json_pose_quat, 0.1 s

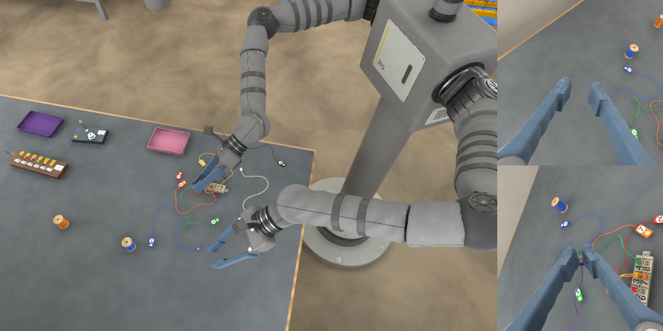R 731 61 105, 80 22 -56, -10 -87 -48, 7. L 732 319 186, 77 0 -64, 0 -100 0, 26. Camera 730 610 1016, -16 -52 -84, -95 31 -2
{"right": {"position": [0.731, 0.061, 0.105], "rotation": [0.201, -0.870, 0.153, -0.424], "gripper": 0.007}, "left": {"position": [0.732, 0.319, 0.186], "rotation": [0.000, 0.906, 0.000, 0.423], "gripper": 0.026}}

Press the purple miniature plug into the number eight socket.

{"right": {"position": [0.747, 0.042, 0.107], "rotation": [0.248, -0.866, 0.219, -0.374]}, "left": {"rotation": [0.000, 0.906, 0.001, 0.422]}}
